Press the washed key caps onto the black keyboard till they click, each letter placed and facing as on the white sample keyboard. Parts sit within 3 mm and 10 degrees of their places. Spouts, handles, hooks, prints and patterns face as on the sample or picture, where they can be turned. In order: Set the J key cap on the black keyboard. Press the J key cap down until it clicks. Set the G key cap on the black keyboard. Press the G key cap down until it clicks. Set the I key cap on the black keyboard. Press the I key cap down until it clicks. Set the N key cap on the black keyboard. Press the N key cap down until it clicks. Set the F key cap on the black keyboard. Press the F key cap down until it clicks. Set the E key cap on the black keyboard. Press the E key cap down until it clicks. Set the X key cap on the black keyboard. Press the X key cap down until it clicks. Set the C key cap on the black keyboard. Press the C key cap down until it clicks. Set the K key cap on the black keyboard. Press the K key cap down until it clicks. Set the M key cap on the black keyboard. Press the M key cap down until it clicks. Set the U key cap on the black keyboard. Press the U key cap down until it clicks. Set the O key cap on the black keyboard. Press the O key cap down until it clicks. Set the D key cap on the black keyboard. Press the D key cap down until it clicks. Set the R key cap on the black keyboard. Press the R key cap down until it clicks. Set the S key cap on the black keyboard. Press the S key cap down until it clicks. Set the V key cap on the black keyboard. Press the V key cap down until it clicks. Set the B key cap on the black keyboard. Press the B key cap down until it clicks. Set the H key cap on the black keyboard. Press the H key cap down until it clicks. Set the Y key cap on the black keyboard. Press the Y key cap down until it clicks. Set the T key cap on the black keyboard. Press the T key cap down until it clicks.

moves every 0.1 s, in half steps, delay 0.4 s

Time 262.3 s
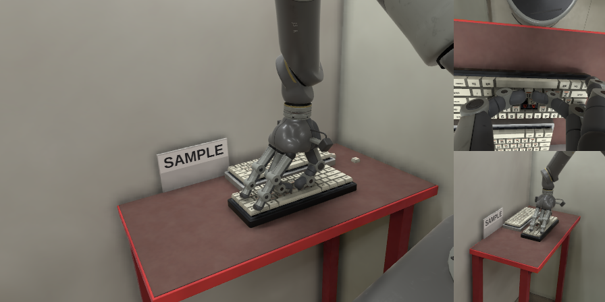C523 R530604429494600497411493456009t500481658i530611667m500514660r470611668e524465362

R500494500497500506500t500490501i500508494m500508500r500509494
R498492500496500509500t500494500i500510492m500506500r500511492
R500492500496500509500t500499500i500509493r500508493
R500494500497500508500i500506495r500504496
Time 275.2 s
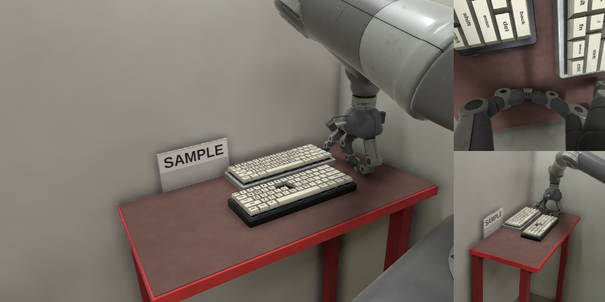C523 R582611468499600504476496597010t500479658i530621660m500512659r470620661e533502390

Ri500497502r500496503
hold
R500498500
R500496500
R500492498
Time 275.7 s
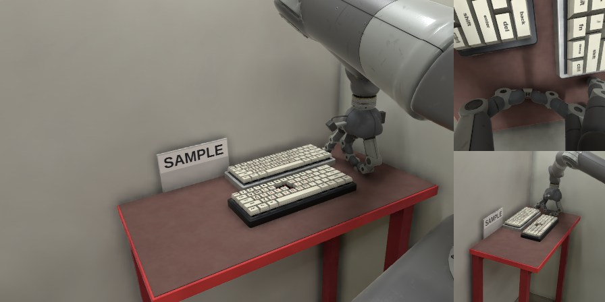C523 R582611468499600504476496597009t500480658i530614666m500512660r470614665e533502390

R500484498
R496468497500504500500
R487456494500510500500
R469452480500522500500e460474474
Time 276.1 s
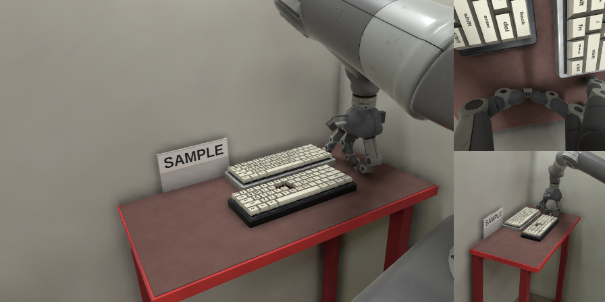C523 R582611468499600504476496597009t500480658i530611668m500512660r470611668e533502390

R451456469500536500500
R434472460500550500500
R425490452500556500500
R422500449500558500500e411504451
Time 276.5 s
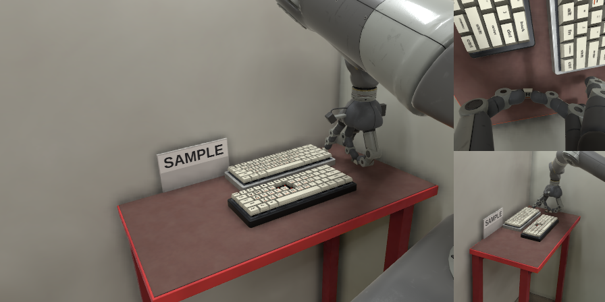C523 R580605467499600505480495598009t500480658i530611668m500512660r470611668e531497388

R422500449500560500500
R422500449500560500500
R423500451498558500500
R422500451498558500500e426526440
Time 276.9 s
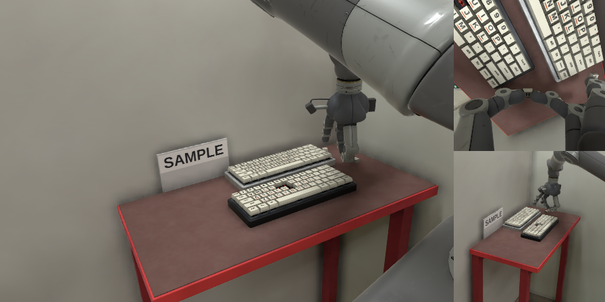C523 R567598459501600506515494599009t500480658i530611668m500512660r470611668e516493378

R424502449500558498500e428532438
R429504455500554498500e437532442
R440508461500546500500e450530450
R456516472498532502500
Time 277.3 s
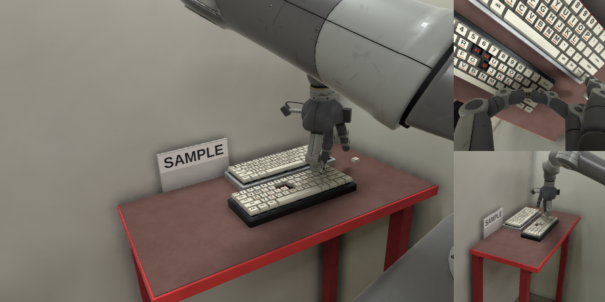C523 R550598448503600505557494582009t500480658i530611668m500512660r470611668e497495366

R473518483498520502500
R487514494500510500500
R496508497500502500500
hold
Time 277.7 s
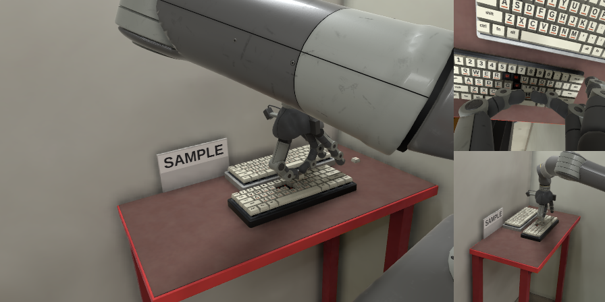C523 R534599437506600504585492552009t500480658i530611668m500512660r470611668e483502352

hold
hold
hold
R501500504
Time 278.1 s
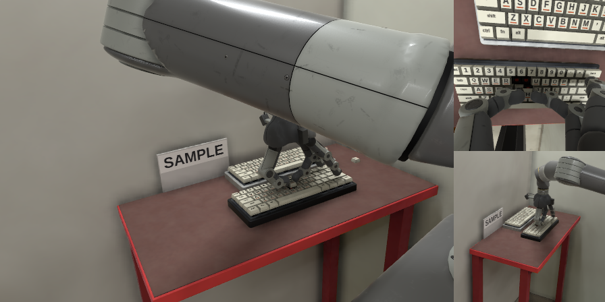C523 R531602435507600503590493543009t500480658i530611668m500512660r470611668e480505350

R501502506
R501504504
R500506502
R500506500
R502506500
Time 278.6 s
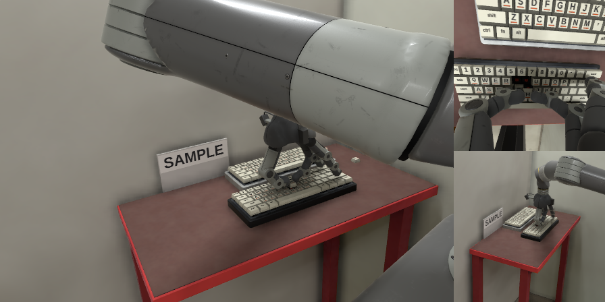C523 R531602435506600503590493544009t500480658i530611668m500512660r470611668e480505350

hold
R500500500
hold
hold
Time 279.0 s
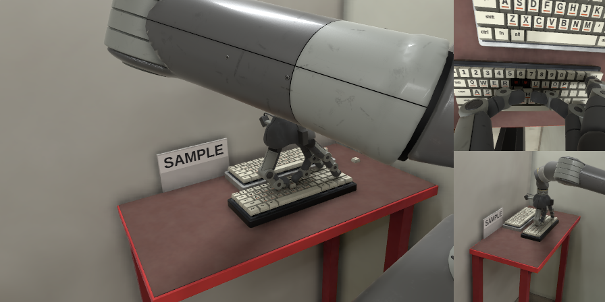C523 R531603436506600503590493544009t500480658i530611668m500512660r470611668e480506351

Rt500502500
R500502500t500501500m500499500
Rt500499500m500501500
Rt500497500m500502500
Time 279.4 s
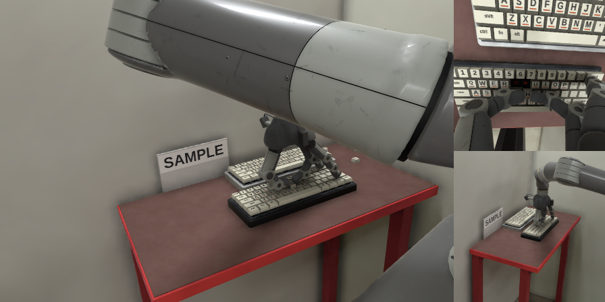C523 R531604436506600503590493544009t500480658i530611668m500512660r470611668e480506351

Rt500496500m500504500
R500498500t500494500m500505500
R502496500503500494500t500490500i500507495m500511500r500507495
R502492500504500491500t500492500i500510492r500510492
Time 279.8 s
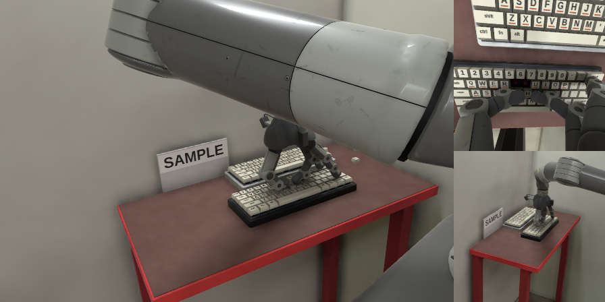C523 R531604436506600503590493544010t500480658i530611668m500513660r470611668e480506351

R500492500504500491500t500498500i500511492r500511492
R500494500503500492500i500508494r500508494
R502498500t500502500i500505496
Rr500502498
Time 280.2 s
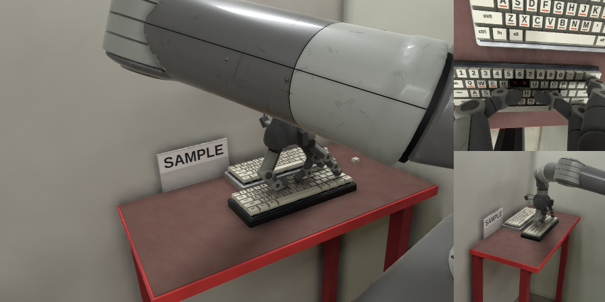C523 R531603436509600504590490543025t500473658i530614666m500521660r470614666e480506350

hold
Ri500501499r500502498
R502500500r500504497
R513500504
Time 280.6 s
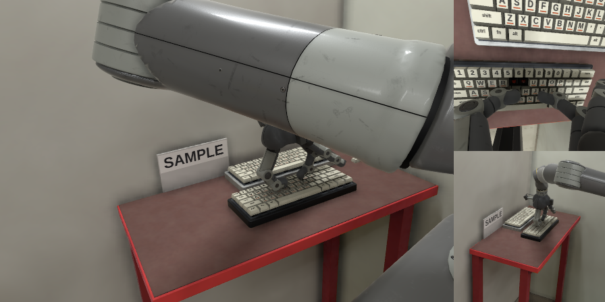C523 R531602436513599506589486543030t500472658i530624658m500525660r470623658e478508348

R525500509i500502498r500502498
R525500509
R517504507
R508512503502500498500
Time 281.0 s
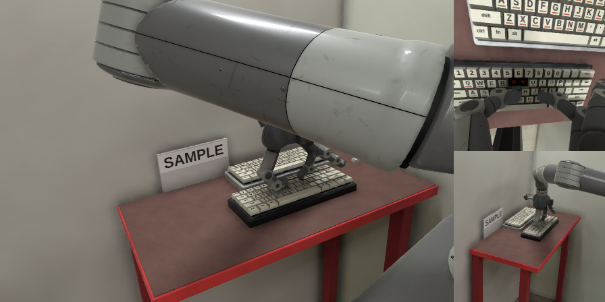C523 R532602436513599506589486543029t500472658i530623658m500525660r470624658e478508348

R502520498503500496500e492520497
R501528496e489528494
R503538496501500496500
R505538497501500494500t500498504
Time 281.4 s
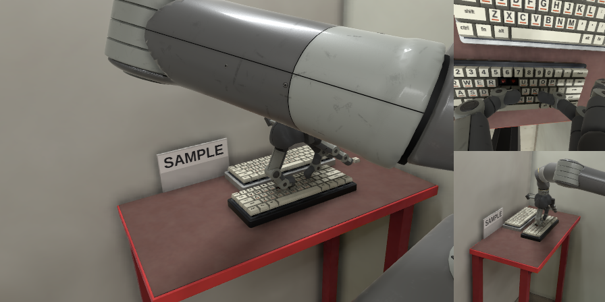C523 R536603438513599506589486543029t500473658i530623659m500525660r470625657e480508351

hold
Rt500497506
Rt500496507
R506530499t500495507
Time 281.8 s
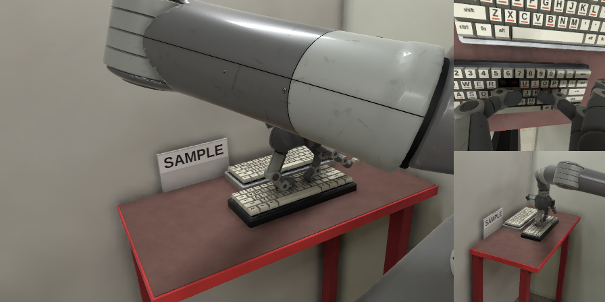C523 R536604438512599507589486543027t500475654i530623659m500525660r470625657e479510351

R506512501499500492500t500495508
R506490503499500494500t500494508
R508480503501498494500t500494507
R511476508501492496500
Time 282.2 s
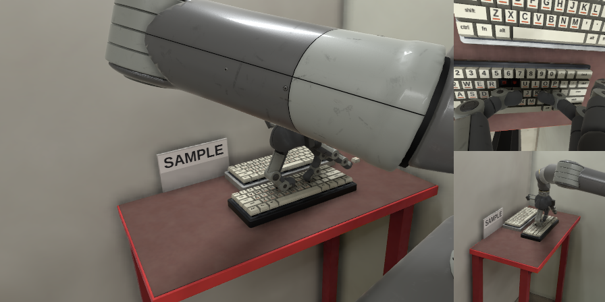C523 R536604438511599507589487543026t500475654i530623659m500525660r470625657e480509352

R528478525498476500500t500501498
R549486543495460503500t500503496e549470554
R559492554493450505500t500503496e567470569
R561496556493448505500e576474573
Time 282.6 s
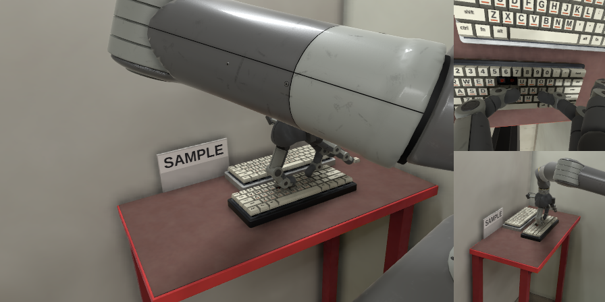C523 R537601438512599506588486545032t500470662i530623659m500525660r470625657e481507352

R563498558493448505500e580482572
R563500556491446504500e583492568
R561500556491446502500e584500564
R561500556491448502500e585506558
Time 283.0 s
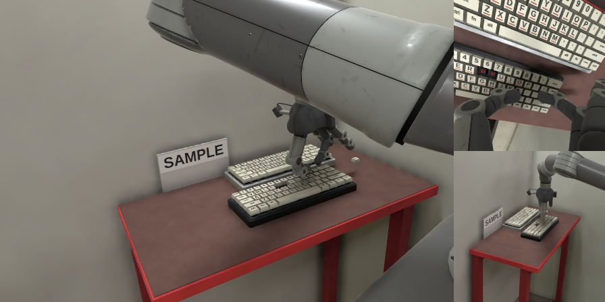C523 R547598448508600504570491571029t500473659i530623659m500525660r470625657e490501362

R561500556492448501500e585514556
R563502558492446501500e586522550
R561502556492446499500e583530546
R559502554492448497500e580536541
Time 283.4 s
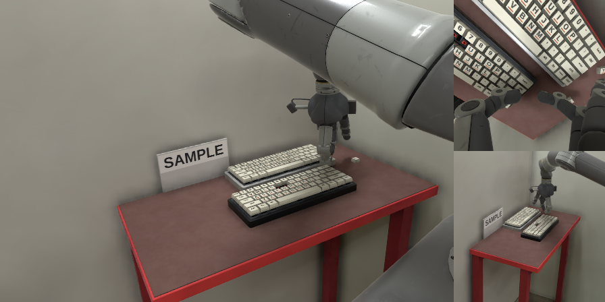C523 R561598460504600499536499593029t500473658i530623659m500525660r470625657e509499377

R552510548494454497500e573538534
R543518542496462497500e562542528
R529524528498474498500
R514528515500486500500
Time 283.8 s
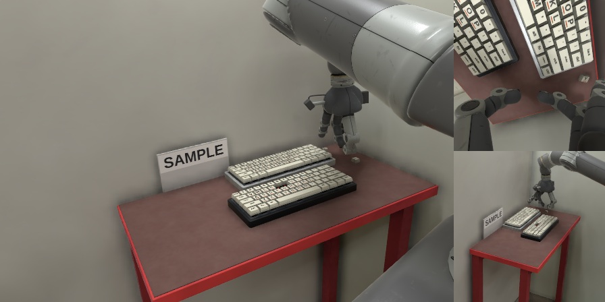C523 R575599473506600494495507600029t500473658i530623659m500525660r470625657e528504389

R503520505500496500500
R502508502
R500502500
hold
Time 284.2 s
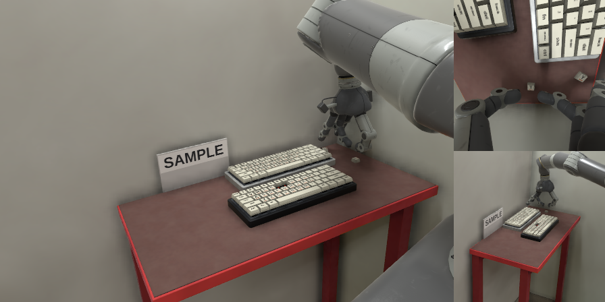C523 R583603481510599492470511595029t500473658i530623659m500525660r470625657e542513395

hold
R500508500
R500516500
R500518500
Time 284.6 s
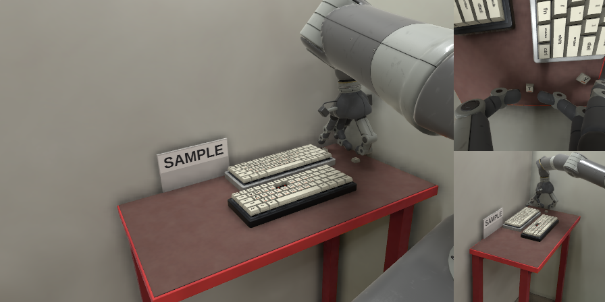C523 R583605481510599492470511595029t500473658i530623659m500525660r470625657e544515396

R500512500
R501506494
R504502489
R506500479
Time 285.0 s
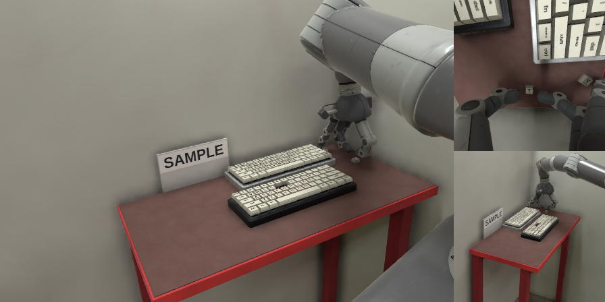C523 R583607481510599492470511595029t500473658i530623659m500525660r470625657e544516396

R509500471
R512500470
R509498475
R508500481
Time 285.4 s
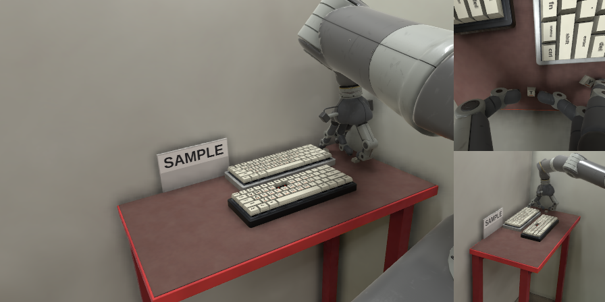C523 R584608479510599492470510595029t500473658i530623659m500525660r470625657e543516396

R504500489
R501500494
hold
hold
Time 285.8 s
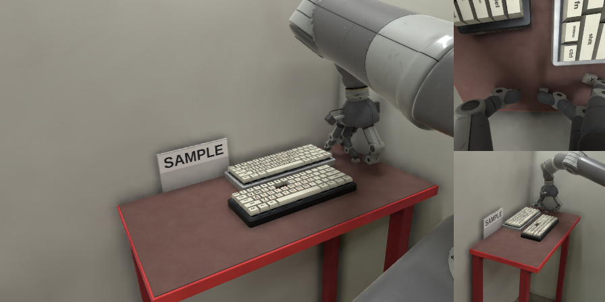C523 R586608473510599493470510595029t500473658i530623659m500525660r470625657e539510394

R495500503
R489500504
R488500500
R491500494
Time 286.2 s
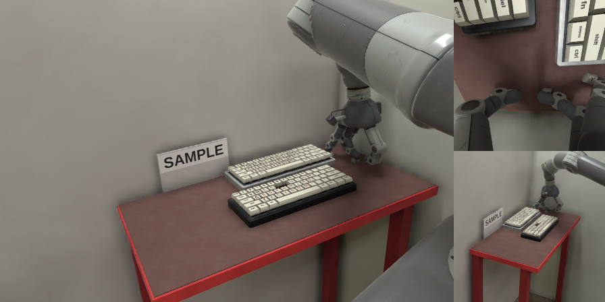C523 R587608472510599492470510595029t500473658i530623659m500525660r470625657e538509393

R498498491
R502500488
R508500481
R511498476e487488494
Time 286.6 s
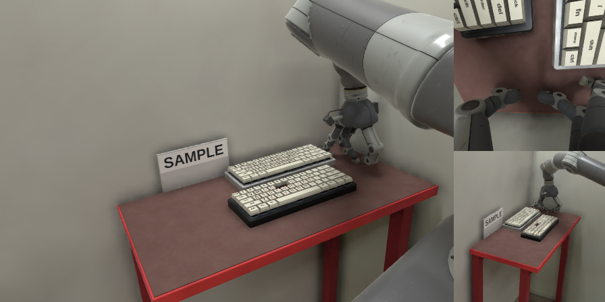C523 R585608473510599492470510595029t500473658i530623659m500525660r470625657e537509393

R511498476
R510500479
R509500485
R504500491
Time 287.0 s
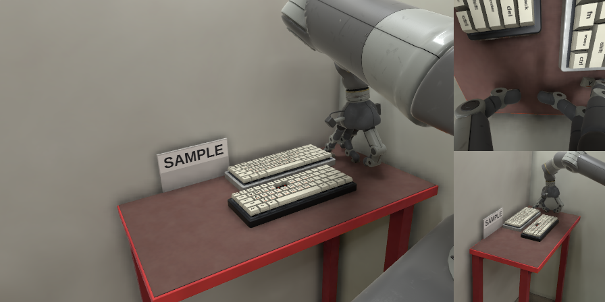C523 R585609469510599492470510595029t500473658i530623659m500525660r470625657e536507392

R501500496
hold
hold
hold
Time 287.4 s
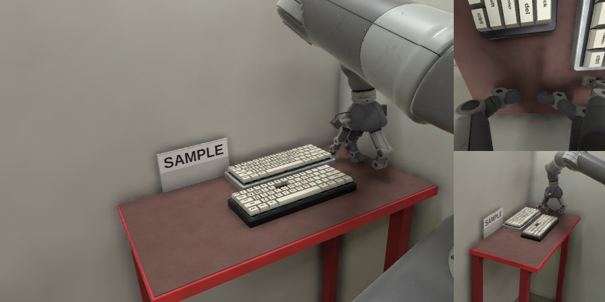C523 R587608465510599492470510595029t500473658i530623659m500525660r470625657e534504391

R498500498
R496500497
R497498493
R502498490
R509500481
R515502474
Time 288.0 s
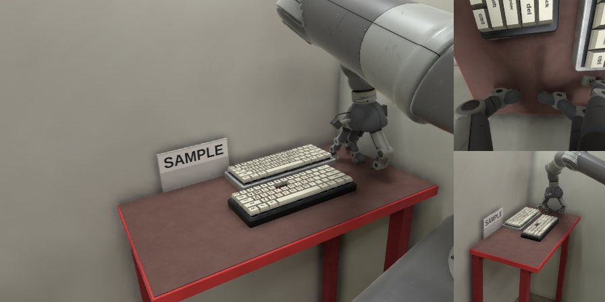C523 R587609465510599492470510595029t500473658i530623659m500525660r470625657e534504391

R513500474
R511498476
R509500483
R508500491
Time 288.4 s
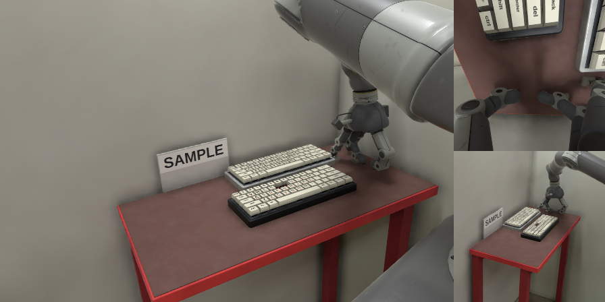C523 R588608462510599492470510595029t500473658i530623659m500525660r470625657e533502390

R503500496
hold
hold
hold
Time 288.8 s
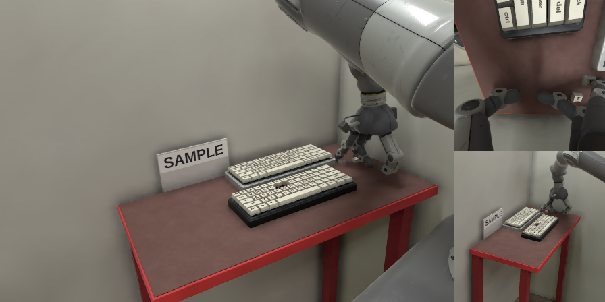C523 R591608457510599493470510595029t500473658i530623659m500525660r470625657e532499389

R496500501
R489500502
R488500498
R493500493
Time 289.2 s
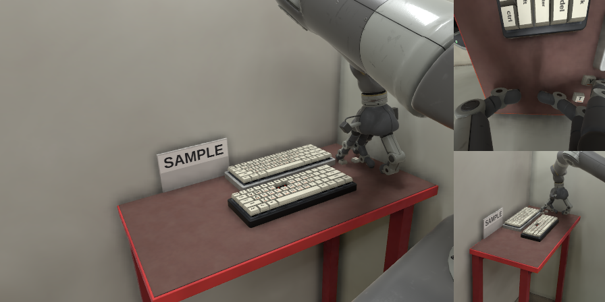C523 R591608457510599492470510595029t500473658i530623659m500525660r470625657e532499389

R499498492
R506498491
R511500486e496498497
R514500480
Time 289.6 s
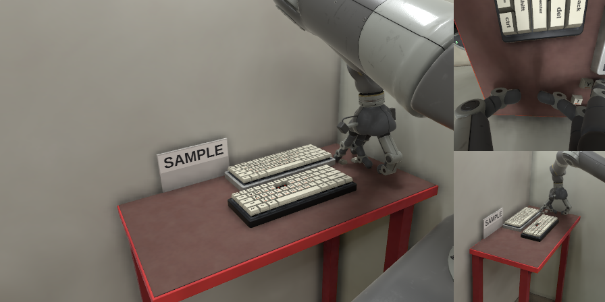C523 R589609457510599492470510595029t500473658i530623659m500525660r470625657e531499388

R514500480
R513500484
R510500490
R505498495
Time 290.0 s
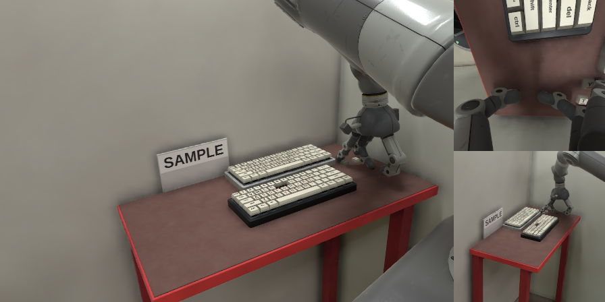C523 R591609454510599492470510595029t500473658i530623659m500525660r470625657e531498388

R503500496
R500500498
hold
hold
